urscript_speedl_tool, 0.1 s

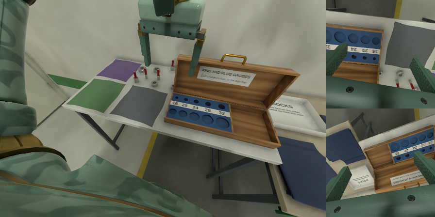R 268 -21 48, 4 99 12, -92 -1 39, 110. L 14 151 261, 0 100 0, -92 0 39, 110. Base. Head 23 52. Camera 479, 0 78 62, 100 0 0

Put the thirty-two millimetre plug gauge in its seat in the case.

speedl(in_tool([0.000, 0.000, 0.000, 0.00, 0.00, 0.00]), a=5) # right
rq_move(0) # right
speedl(in_tool([0.000, 0.000, 0.000, 0.00, 0.00, 0.00]), a=5) # left
rq_move(0) # left
set_base([0.041, 0.020, -0.03])
set_head([0.00, 0.00])
